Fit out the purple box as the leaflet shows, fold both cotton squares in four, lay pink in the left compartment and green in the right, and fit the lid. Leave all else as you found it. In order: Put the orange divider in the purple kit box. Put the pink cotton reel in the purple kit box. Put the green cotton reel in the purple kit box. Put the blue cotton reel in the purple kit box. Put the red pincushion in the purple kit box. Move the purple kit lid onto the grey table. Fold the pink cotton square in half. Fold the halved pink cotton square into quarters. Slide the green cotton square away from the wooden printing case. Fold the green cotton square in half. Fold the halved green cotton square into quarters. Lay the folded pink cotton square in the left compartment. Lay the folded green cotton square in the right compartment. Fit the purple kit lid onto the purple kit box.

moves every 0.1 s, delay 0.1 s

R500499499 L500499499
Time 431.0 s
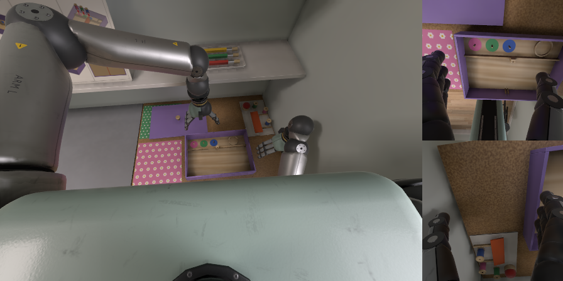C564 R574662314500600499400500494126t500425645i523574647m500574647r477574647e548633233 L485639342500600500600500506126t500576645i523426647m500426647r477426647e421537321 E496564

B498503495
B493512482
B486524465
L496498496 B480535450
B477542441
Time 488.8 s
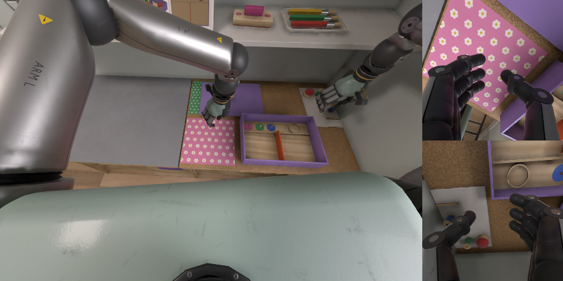C564 R623620351499600500400499504049t500465645i523533647m500533647r477532647e631533280 L500630342488599509590507544022t500521645i523481646m500481646r477481646e445524319 E496564

R527510511508513494500t500506499i500497499m500497499r500497499
R534513515510517492500t500501500i500499500m500499500r500499500
R537515516512519492500
R538514517512519492500r500501500
R539514517512519491500e500514503
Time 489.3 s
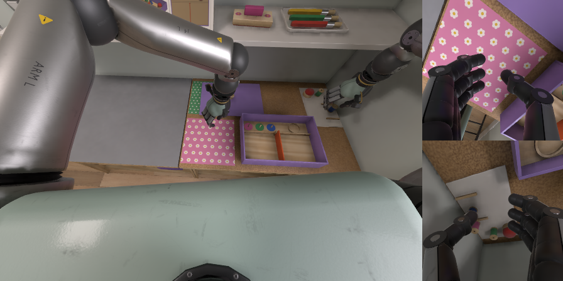C564 R639627359513598514405508530045t500468645i523531646m500531647r477530647e632537278 L500630342488599509590507544022t500521645i523481646m500481646r477481646e445524319 E496564

R537515519513519490500e499516505
R532517524515520491500e496514513
R523516533516520492500e489509523
R513516537516518493500
R505514538516516494500
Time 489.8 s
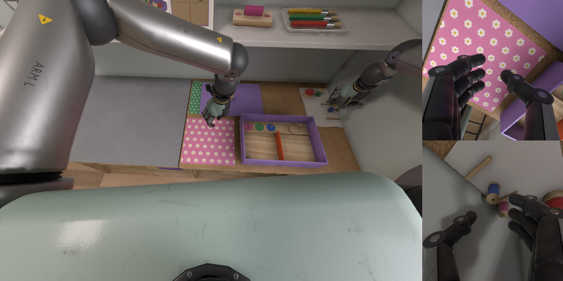C564 R658636372535589528425510565046t500467645i523531647m500531647r477531646e630543283 L500630342488599509590507544022t500521645i523481646m500481646r477481646e445524319 E496564

R502511531513512496500
R500507522510508497500
R499503511506504498500
hold
hold
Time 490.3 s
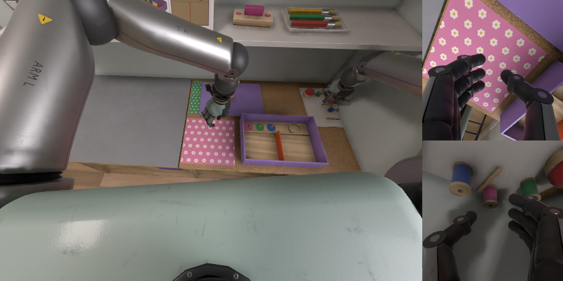C564 R661642386548580536440500580046t500467645i523531647m500531647r477531646e624548293 L500630341488599509590507544022t500521645i523481646m500481646r477481646e445524319 E496564

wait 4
R498498499
hold
hold
R499498499
hold
R502501500
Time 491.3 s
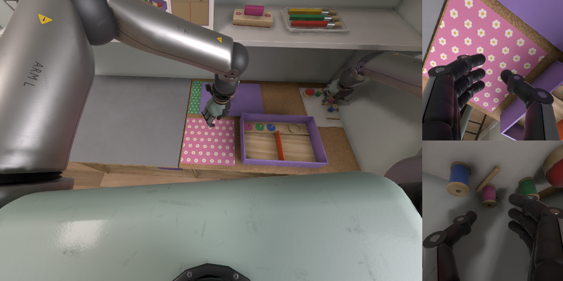C564 R661642387548580537439500580046t500467645i523531647m500531647r477531646e624548293 L500630341488599509590507544022t500521645i523481646m500481646r477481646e445524319 E496564

R506507501
R509511502
R510512503
R509512504
R509512504
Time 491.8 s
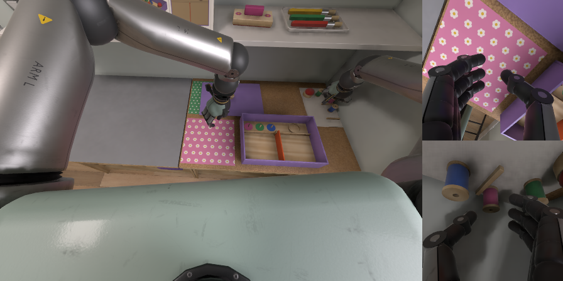C564 R665647388548580536439500580046t500467645i523531647m500531647r477531646e621552297 L500630341488599509590507544022t500521645i523481646m500481646r477481646e445524319 E496564

R505508503
R502503501
hold
R499498498
hold
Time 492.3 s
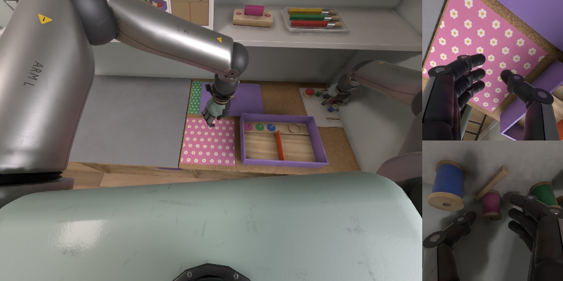C564 R667651390548580537439500580046t500467645i523531647m500531647r477531646e619555299 L500630341488599509590507544022t500521645i523481646m500481646r477481646e445524319 E496564

Rt500503500i500497500m500496500r500497500
Rt500507500i500493500m500493500r500493500
Rt500510500i500490500m500490500r500490500
Rt500512500i500489500m500489500r500489500
Rt500503500i500499500m500498500r500499500
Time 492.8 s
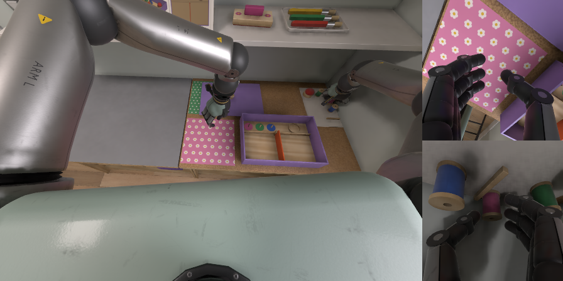C564 R667651390548580537439500580031t500474645i523524647m500523647r477524647e619555299 L500630341488599509590507544022t500521645i523481646m500481646r477481646e445524319 E496564

Rt500508498i500496499m500495499r500496499
Rt500512495i500494498m500493497r500494498
Rt500510497i500494499m500493498r500495499
Rt500509497i500495499m500491497r500496499
Rt500507498m500489497r500497499
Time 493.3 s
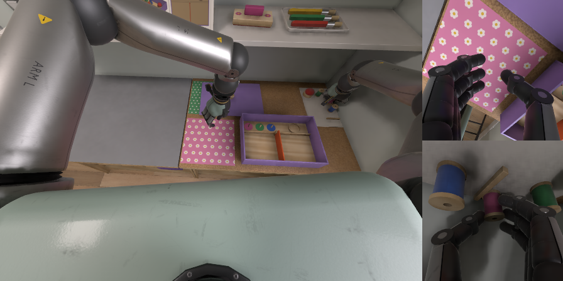C564 R667651390548580537439500580023t500482643i523516645m500522647r477517645e619555299 L500630341488599509590507544022t500521645i523481646m500481646r477481646e445524319 E496564

Rt500507498m500488497
Rt500508498i500498500r500498500
hold
Rt500509497i500498499m500487496r500498500
Ri500497499m500486496
hold
R495493494
R489484485
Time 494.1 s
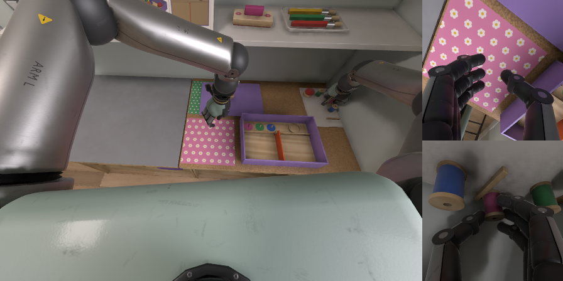C564 R667650390548580537439500580022t500482644i523514645m500522647r477513645e620554298 L500630341488599509590507544022t500521645i523481646m500481646r477481646e445524319 E496564

R484476476499498500500t500507498i500499500m500487496e519481477
R482472469498495501500e523480468
R481472463497490502500i500499500m500489497e525483458
R482474458495485503500r500501501e526490450
R479478459494482503500t500505499m500490497
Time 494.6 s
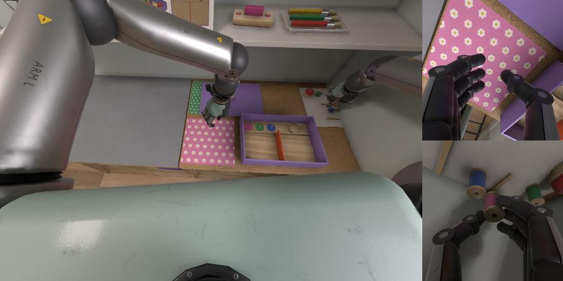C564 R658638375542582539431501572020t500482644i523513645m500520647r477513645e634545276 L500630341488599509590507544022t500521645i523481646m500481646r477481646e445524319 E496564

R471481463495479503500
R461485472496478502500t500504499i500501500m500491497r500501500
R454492482499479502500t500504499m500493498
R450496490500480502500t500503499r500501500
R449498492501480501500r500501500
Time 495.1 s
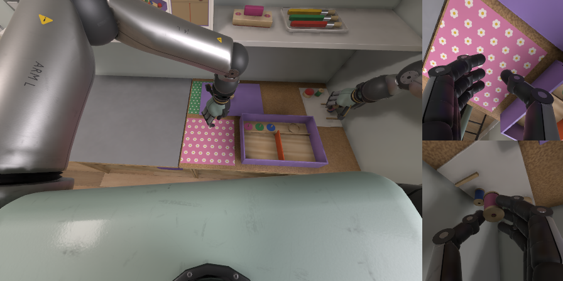C564 R641631361525585546411502545020t500482644i523514645m500520647r477514645e639547258 L500630342488599509590507544022t500521645i523481646m500481646r477481646e445524319 E496564

R449498492501480501500
R450498491501481502500t500502500i500502501
R450497491501481502500t500503499i500501501m500492498
R449497492502480502500m500493498
R449498492502480502500t500502500i500501501r500501501
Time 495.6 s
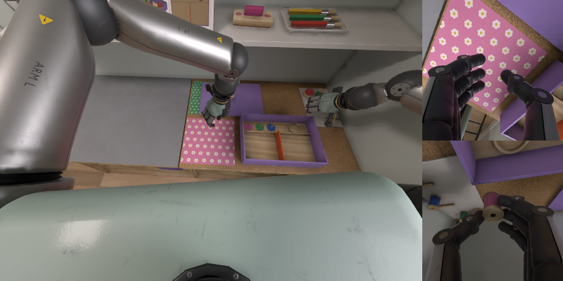C564 R611630357502585553400499506021t500481645i523515646m500519647r477515645e639548253 L500630342488599509590507544022t500521645i523481646m500481646r477481646e445524319 E496564

R449498493502481501500i500501500m500495499
R449498493502481501500
R449498492501480502500t500503499
R450497493501480502500
R449498492501480501500
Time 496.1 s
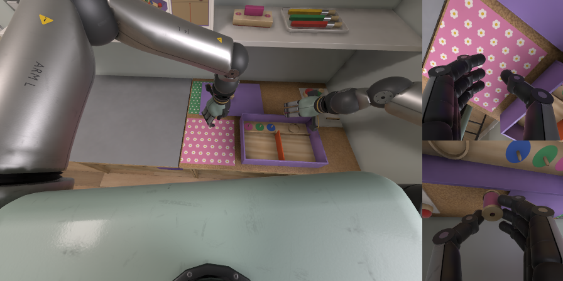C564 R583629353480583552405497470020t500480645i523516646m500518647r477516646e639548258 L500630342488599509590507544022t500521645i523481646m500481646r477481646e445524319 E496564

R449498493502481501500e495494523 Le501501500
R450498493502481502500e494492526
R449497493502480502500
R450499492501481501500
R457506494501484501500
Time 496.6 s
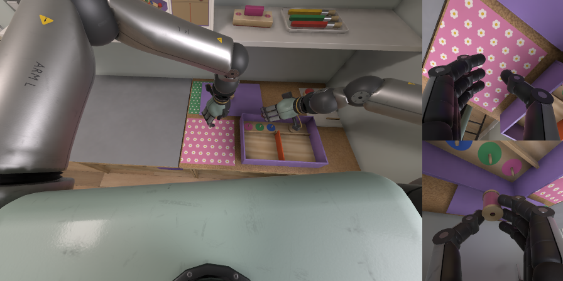C564 R558629350462581545420496440020t500480645i523516646m500518647r477516646e636545269 L500631342488599509590507544022t500521645i523481646m500481646r477481646e445524319 E496564

R471518496501489501500
R486526497501494501500
R496527498
R499521498
hold
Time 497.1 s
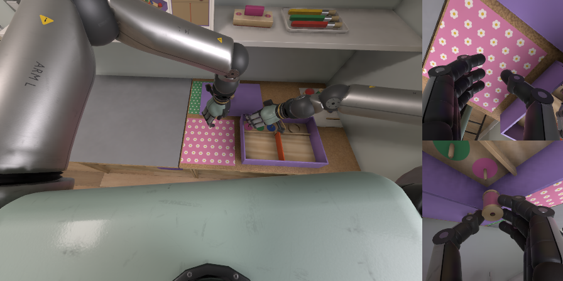C564 R544640348454580539432496427020t500480645i523516646m500518647r477516646e632548280 L500631342488599509590507544022t500521645i523481646m500481646r477481646e445524319 E496564

hold
hold
R500499499
R500498500500497498500
R500496500500493496500
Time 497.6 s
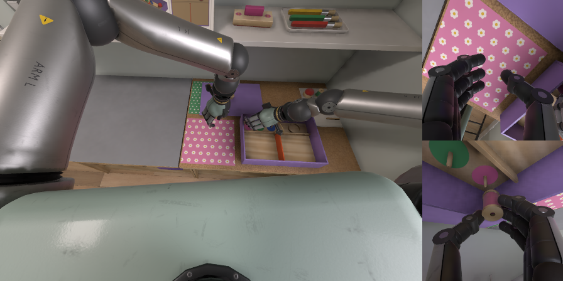C564 R544641348454580539432496426020t500480645i523516646m500518647r477516646e632548281 L500631342488599509590507544022t500521645i523481646m500481646r477481646e445524319 E496564

R499492500500487493500
R498490499500482491500
R498486500501476488500
R499485501501472485500
R499485501501469484500
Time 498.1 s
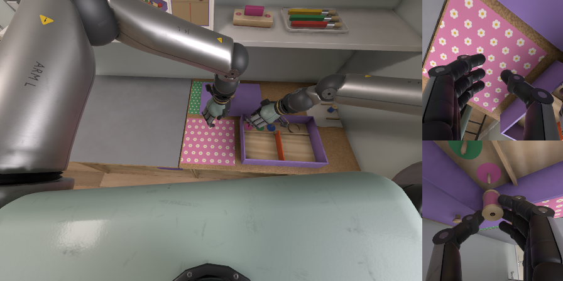C564 R544637348456586527455505411020t500480645i523516646m500518647r477516646e629544286 L500631342488599509590507544022t500521645i523481646m500481646r477481646e445524319 E496564

R498486500500468484500e476476531
R498493500499467487500e473477531
R498503501498466490500
R499510501496466492500
R499513500496466493500e467500531
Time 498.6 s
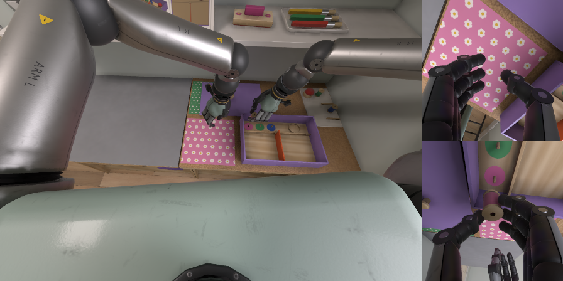C564 R544634349470595501524508403020t500480645i523516646m500518647r477516646e614532304 L500630342488599509590507544022t500521645i523481646m500481646r477481646e445524319 E496564

R498513500496469493500e469504528
R498511500497472494500
R498508499498478496500
R498505499498485497500
R499503499499491498500
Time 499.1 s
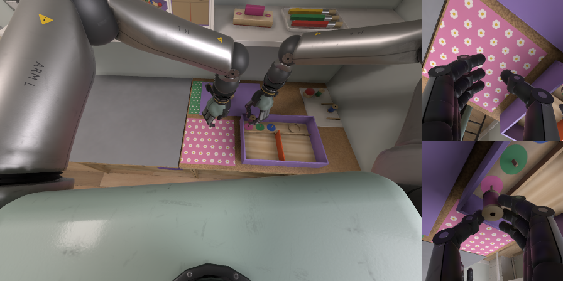C564 R544641348484597483568498427020t500480645i523516646m500518647r477516646e601532315 L500630341488599509590507544022t500521645i523481646m500481646r477481646e446524319 E496564

R499501499500496499500
hold
hold
R499502497500500499500
R499505496
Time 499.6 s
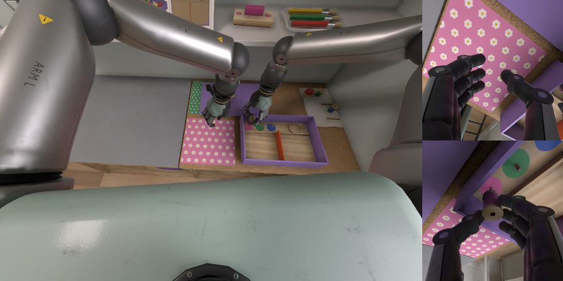C564 R544642348487597481572497431020t500480645i523516646m500518647r477516646e599533316 L500630341488599509590507544022t500521645i523481646m500481646r477481646e445524319 E496564

R499506497501500499500
R499506499
R499507499
R499509499e497511503
R499512499e498514503
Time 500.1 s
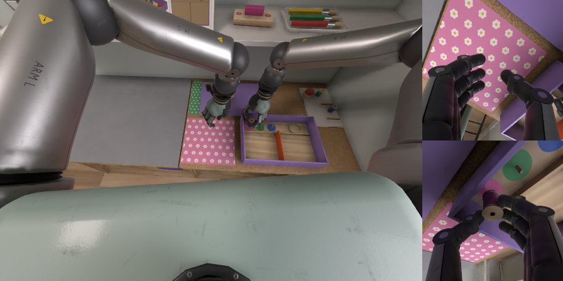C564 R544646348488598482572497431020t500480645i523516646m500518647r477516646e598534316 L500630341488599509590507544022t500521645i523481646m500481646r477481646e446524319 E496564

R499512499e500515502
R499507499e498508502
Re499504501
hold
hold
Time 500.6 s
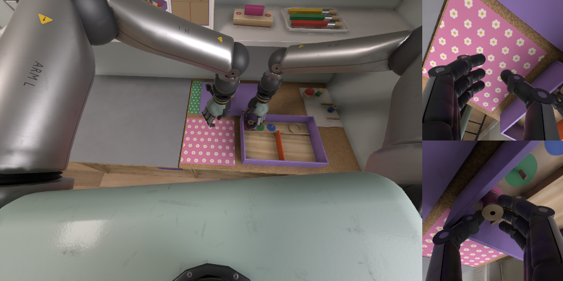C564 R544650348487598482572497431020t500481645i523516646m500518647r477516646e599539317 L500630341488599509590507544022t500521645i523481646m500481646r477481646e445524319 E496564

Rt500502500m500497499
Rt500501500m500499500
Rt500499500m500501500
Ri500501500r500501500
Rt500498500i500502500m500501500r500502500
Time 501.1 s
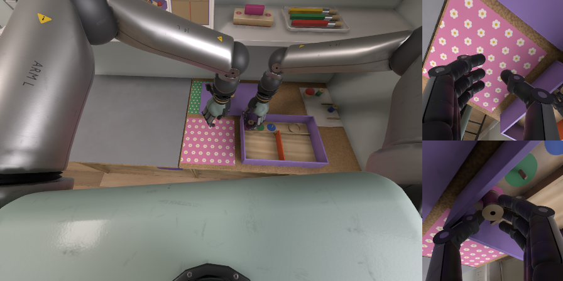C564 R544650348487598482572497431021t500481645i523517646m500519647r477516646e599539317 L500630341488599509590507544022t500521645i523481646m500481646r477481646e445524319 E496564

Ri500502500m500501500
Rt500495500i500504500m500503500r500504500
Rt500493500i500505500m500505500r500506500
Rt500492500m500504499
Rt500493500m500502499
Rt500494500
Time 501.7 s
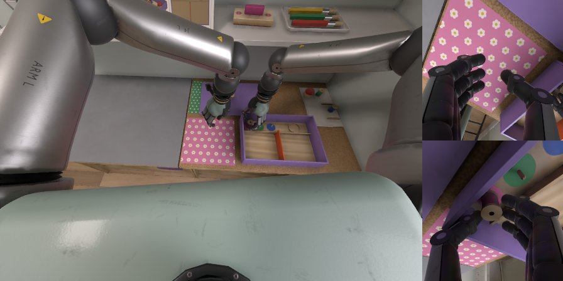C564 R544650348487598482572497431029t500476645i523522646m500523647r477522646e599539317 L500630341488599509590507544022t500521645i523481646m500481646r477481646e445524319 E496564

hold
hold
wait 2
Rt500498500
R499496499t500499500
R499484499
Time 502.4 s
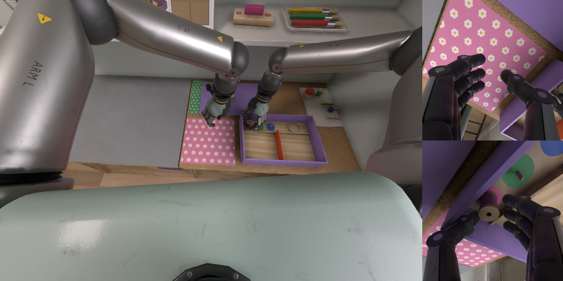C564 R544649348487598482572497431034t500472645i523523646m500524646r477523646e599539316 L500630341488599509590507544022t500521645i523481646m500481646r477481646e445524319 E496564

R500471499t500500501
R508464502501498499500t500502500
R520466505503496499500t500503500
R534478509506493499500
R545492512508491498500e520490483
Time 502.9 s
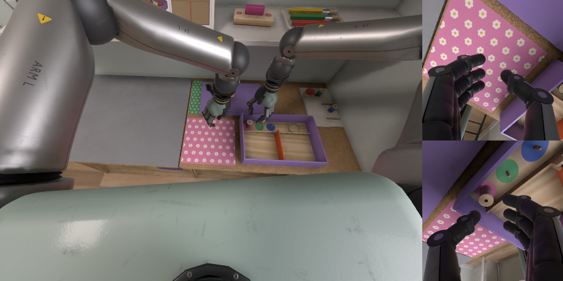C564 R553634351489599487576500435032t500474645i523523646m500524646r477523646e606530311 L500630341488599509590507544022t500521645i523481646m500481646r477481646e446524319 E496564

R549499514509490498500e522499482
R549499515509490498500e524506480
R550499514509490497500e522507480
R549497514510490497500e521506479
R549497514510490497500e521510478
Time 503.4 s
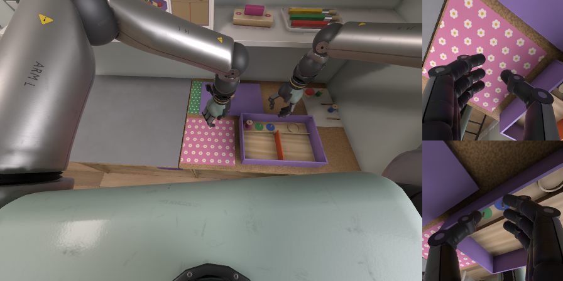C564 R580634359494600502587507451031t500474645i523523646m500524646r477523646e618532299 L500630341488599509590507544022t500521645i523481646m500481646r477481646e445524319 E496564

R549499514510490498500
R550499514509490498500
R549498514509490497500
R548498514510490497500e513512482
R548499514510490498500
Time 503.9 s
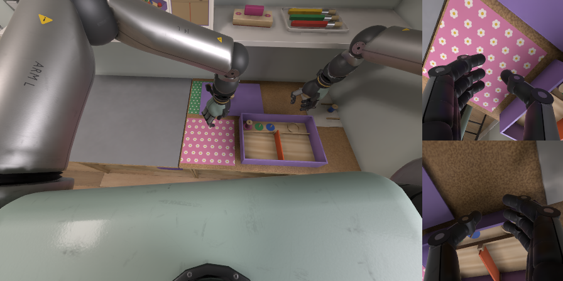C564 R607634368496598519595510470031t500475645i523523646m500524646r477523646e628538287 L500630341488599509590507544022t500521645i523481646m500481646r477481646e445524319 E496564

R550499514510490498500
R549498514510490498500
R549499514510490498500
R548499515510490497500
R547500518510490497500
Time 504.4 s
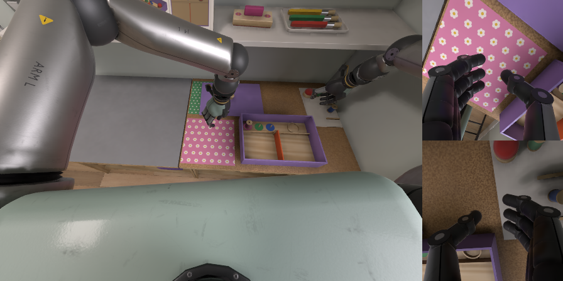C564 R635635377494593535599510491031t500475645i523523646m500524646r477523646e631542281 L500631342488599509590507544022t500521645i523481646m500481646r477481646e445524319 E496564

R543503522510490497500e491501516
R535509530510490496500e486505528
R526511538511491494500e479513534
R516513536509493495500
R509510529507495496500
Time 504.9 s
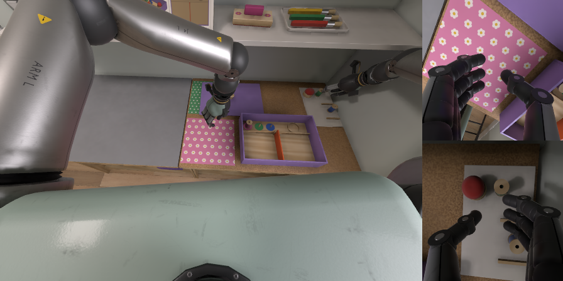C564 R653640394493587550599503510031t500475645i523523646m500524646r477523646e623546294 L500630342488599509590507544022t500521645i523481646m500481646r477481646e445524319 E496564

R503506515504497497500
R499501504
hold
hold
hold
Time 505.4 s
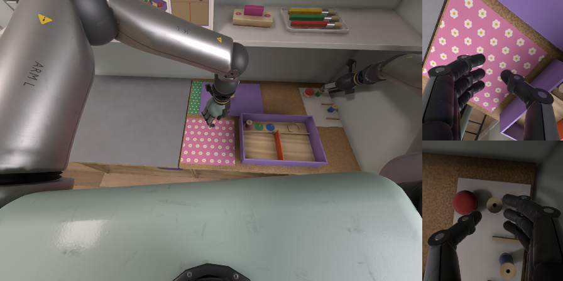C564 R655642399493585552599500513031t500475645i523523646m500524646r477523646e620550298 L500630341488599509590507544022t500521645i523481646m500481646r477481646e445524319 E496564

hold
R499503500t500496500i500505500m500504500r500504500
R500507502t500493500i500508500m500507500r500508500
R500509503
R500509503
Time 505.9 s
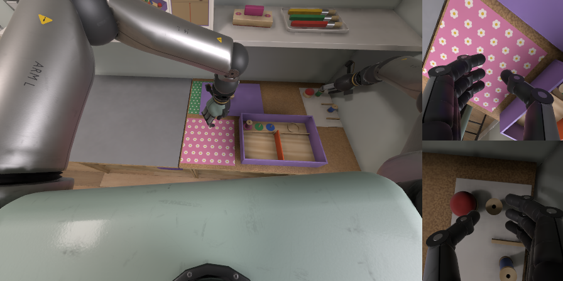C564 R655644400493585552599500513040t500471645i523528646m500528647r477528646e619552299 L500630341488599509590507544022t500521645i523481646m500481646r477481646e445524319 E496564

R499509503
R499509503501500500500
R498508504
R497507503
R497504501
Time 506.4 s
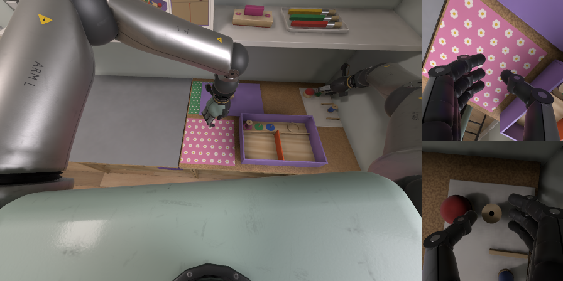C564 R655650403493585553599500513045t500468645i523531646m500531647r477531646e611563305 L500630341488599509590507544022t500521645i523481646m500481646r477481646e445524319 E496564

hold
hold
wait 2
Rt500502500i500499500m500498500r500499500
Rt500505500i500495500m500495500r500495500
Rt500508500i500492500m500492500r500492500
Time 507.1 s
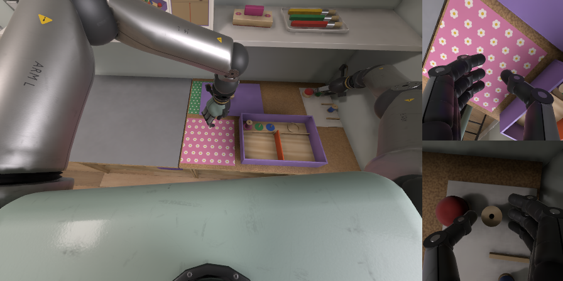C564 R656651403493585553599500513044t500468645i523530646m500530647r477531646e610564306 L500630341488599509590507544022t500521645i523481646m500481646r477481646e445524319 E496564

Rt500511500i500490500m500490500r500489500
Rt500502500i500500501m500499500r500499500
Rt500505499i500498500m500497500r500498500
Rt500501500i500499500r500499500
Rt500505500i500495500m500495500r500495500
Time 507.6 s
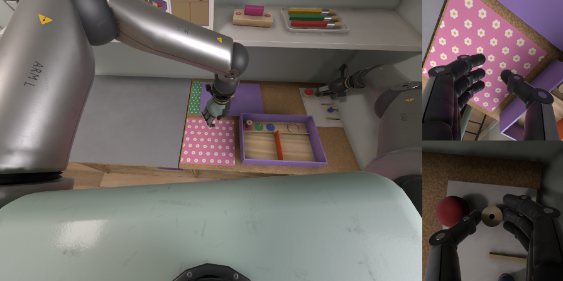C564 R656651403493585553599500513028t500477645i523524647m500522647r477523647e610564306 L500630341488599509590507544022t500521645i523481646m500481646r477481646e445524319 E496564

Ri500495500m500495500r500495500
Rt500501500i500495500r500496500
Rt500505498i500499499m500497499r500499499
Rt500511496i500497499m500494498r500497499
Rt500514495i500496498m500492497r500495498
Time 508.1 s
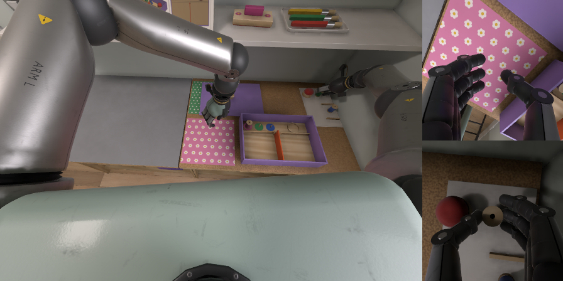C564 R656651403493585553599500513023t500479645i523518646m500520647r477518646e610564306 L500630341488599509590507544022t500521645i523481646m500481646r477481646e445524319 E496564

hold
Rt500510496m500489496
Rt500510496i500497499m500485495r500496499
Rt500509497r500497499
Rt500508498i500498500
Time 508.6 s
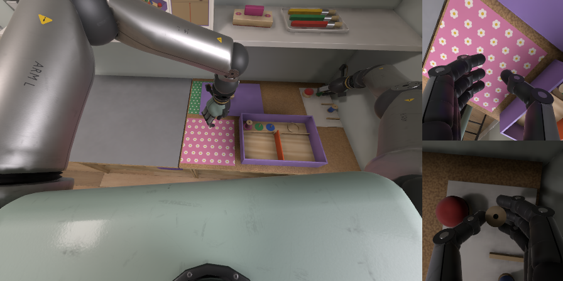C564 R656651403493585553599500513021t500484643i523513644m500523647r477514645e610564306 L500630341488599509590507544022t500521645i523481646m500481646r477481646e445524319 E496564

Ri500500501m500485496r500498500
Rt500507498m500486496
R498496496m500489497r500499500
R499489488t500506498i500501500m500491498r500501500
R500481479t500505498i500502500
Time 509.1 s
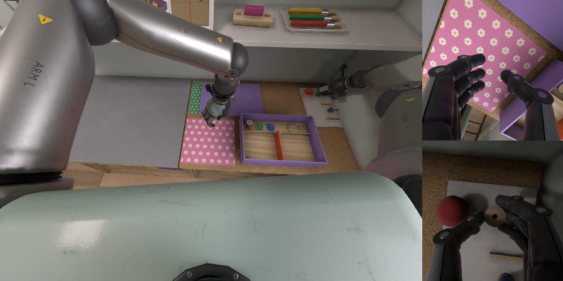C564 R655651402493585553599500513022t500482644i523513645m500522647r477513645e614560303 L500630341488599509590507544022t500521645i523481646m500481646r477481646e445524319 E496564

R499474471t500504499m500491498
R495473465t500503499m500491497r500501500
R491475462m500489497
R489483468499500500500
R492492483t500505499
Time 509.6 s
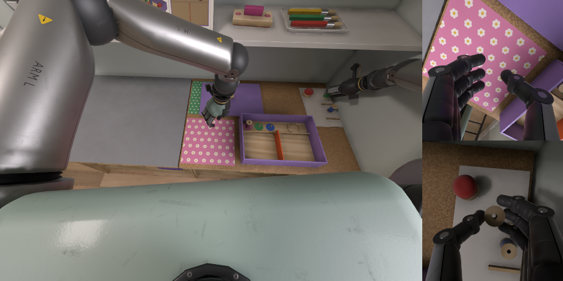C564 R653638387494584553599500512022t500481644i523515645m500521647r477515645e630541282 L500630341488599509590507544022t500521645i523481646m500481646r477481646e445524319 E496564

Rt500506498i500499500r500499500
R499499500
hold
hold
hold
